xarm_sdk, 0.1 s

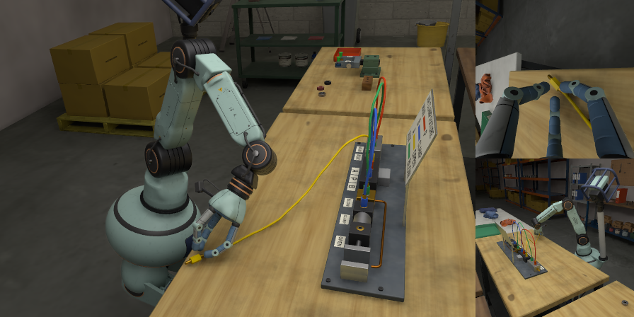R 248 -389 32, -44 -59 -68, 41 54 -73, 20, tips 0 -18 146, 16 9 146, -16 9 146. Base. Camera 639 -1170 706, -30 84 -46, 95 30 -8
arm.set_servo_cartesian([248.2, -389.1, 31.7, -132.9, 0.0, 143.2])
arm.set_gripper_position(120)
arm.move_thumb(0.0, -17.6, 146.3)
arm.move_index(15.8, 8.8, 146.2)
arm.move_middle(-15.9, 9.3, 146.4)
base.move(0.0, 0.0, 0.0)

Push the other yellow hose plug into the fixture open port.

arm.set_servo_cartesian([243.8, -392.2, 21.7, -132.9, 0.0, 143.2])
arm.move_thumb(0.0, -17.7, 146.2)
arm.move_index(16.5, 9.6, 146.2)
arm.move_middle(-16.5, 9.9, 146.4)
base.move(0.1, 0.0, 0.0)
